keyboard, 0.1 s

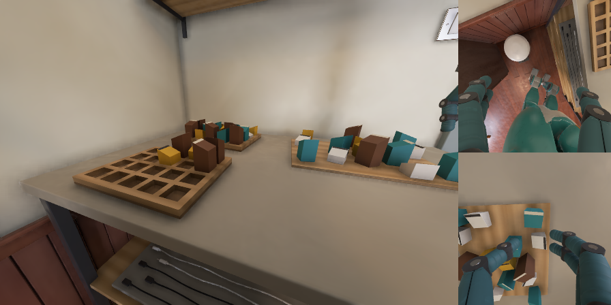R 468 57 304, 0 100 0, -34 0 -94, 46, tips 0 -32 145, 12 31 147, -12 31 147. L -285 -96 -8, -1 100 1, 67 0 74, 126, tips 0 75 145, 12 -74 147, -12 -74 147. Base. Head -26 20. Camera 977, 0 34 94, 100 0 0

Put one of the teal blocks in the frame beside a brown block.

R> d4 f6 s1 e1
